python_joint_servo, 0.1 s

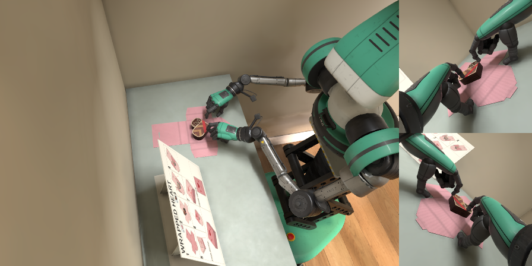R joints -18 22 20 113 77 -44 -55, 440 -308 26, 46 22 -86, 77 38 51, 41, tips 14 9 117, 15 85 118, 6 44 74, -10 40 66, -21 39 59. L joints 41 6 -80 91 -23 -54 69, 448 -203 25, 43 -24 -87, -75 44 -49, 41, tips 13 -8 117, 15 -85 118, 6 -44 75, -10 -40 66, -21 -39 59. Torso joints 273. Base. Camera 667 625 1263, -10 -56 -82, -99 17 0
right.servo_j([-0.321, 0.387, 0.356, 1.969, 1.347, -0.767, -0.964])
right.gripper.move(0.041)
right.move_thumb(0.014, 0.009, 0.117)
right.move_index(0.015, 0.085, 0.118)
right.move_middle(0.006, 0.044, 0.074)
right.move_ring(-0.010, 0.040, 0.066)
right.move_little(-0.021, 0.039, 0.059)
left.servo_j([0.721, 0.102, -1.396, 1.582, -0.394, -0.942, 1.201])
left.gripper.move(0.041)
left.move_thumb(0.013, -0.008, 0.117)
left.move_index(0.015, -0.085, 0.118)
left.move_middle(0.006, -0.044, 0.075)
left.move_ring(-0.010, -0.040, 0.066)
left.move_little(-0.021, -0.039, 0.059)
torso.move(0.273)
base.move(0.000, 0.000, 0.000)

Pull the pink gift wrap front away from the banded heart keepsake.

right.servo_j([-0.427, 0.331, 0.400, 2.052, 1.317, -0.725, -0.935])
right.gripper.move(0.042)
right.move_thumb(0.024, 0.008, 0.117)
right.move_little(-0.022, 0.039, 0.058)
left.servo_j([0.718, 0.108, -1.428, 1.610, -0.390, -0.917, 1.196])
left.gripper.move(0.044)
left.move_thumb(0.025, -0.006, 0.117)
left.move_middle(0.006, -0.044, 0.074)
left.move_ring(-0.011, -0.040, 0.066)
left.move_little(-0.021, -0.039, 0.060)
